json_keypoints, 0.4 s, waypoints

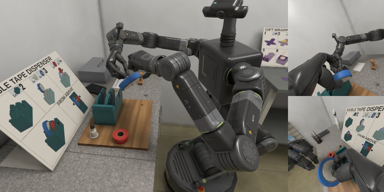R 538 74 192, -56 59 -58, 80 57 -19, 8, tips 15 34 124, 23 56 125, 6 57 125, -10 43 56, -22 42 51. L 481 127 233, 18 -60 -78, -56 59 -58, 50, tips 15 -14 124, 24 -79 125, 6 -80 125, -10 -40 66, -21 -40 59. Base. Camera 551 761 513, -12 -84 -53, -99 14 1
{"right": {"points": [605.5, 2.4, 261.9, 527.4, 65.8, 194.9, 549.6, 81.4, 189.6], "thumb": [14.7, 33.8, 123.9], "index": [23.4, 56.3, 125.2], "middle": [5.9, 56.6, 124.9], "ring": [-9.7, 43.3, 55.6], "little": [-22.0, 42.0, 50.8]}, "left": {"points": [459.0, 198.2, 326.3, 461.3, 147.4, 212.1, 500.8, 106.0, 252.9], "thumb": [15.1, -14.1, 124.3], "index": [23.8, -79.3, 125.4], "middle": [6.0, -79.7, 125.4], "ring": [-10.3, -40.1, 65.6], "little": [-21.3, -39.5, 59.1]}, "base": [0.0, 0.0, 0.000]}

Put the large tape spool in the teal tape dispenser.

{"right": {"points": [605.4, 2.2, 262.1, 530.3, 67.8, 194.5, 546.3, 79.1, 190.7], "thumb": [15.3, 46.7, 119.9], "index": [22.6, 49.6, 122.5], "middle": [5.5, 49.8, 122.2], "ring": [-9.8, 43.6, 55.4], "little": [-21.4, 41.4, 51.1]}, "left": {"points": [464.4, 195.8, 298.8, 476.4, 135.0, 192.3, 506.4, 103.7, 228.6], "thumb": [15.2, -21.3, 124.3], "index": [23.8, -70.7, 125.5], "middle": [6.0, -71.0, 125.3], "ring": [-10.5, -40.1, 65.5], "little": [-21.0, -39.6, 59.0]}, "base": [-0.1, 0.0, 0.000]}
